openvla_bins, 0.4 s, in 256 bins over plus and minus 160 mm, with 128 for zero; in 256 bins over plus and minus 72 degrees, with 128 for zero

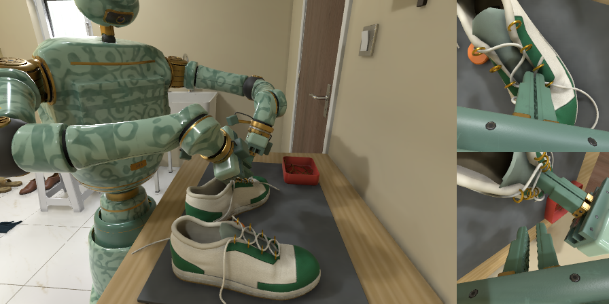R 45 44 593, 51 40 76, -12 -84 52, 11. L 39 64 685, -36 93 10, 0 -11 99, 1. Base. Camera 406, 0 -93 -37

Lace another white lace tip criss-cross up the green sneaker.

111 119 145 92 115 93 26 128 128 128 128 128 128 1 128 128 128
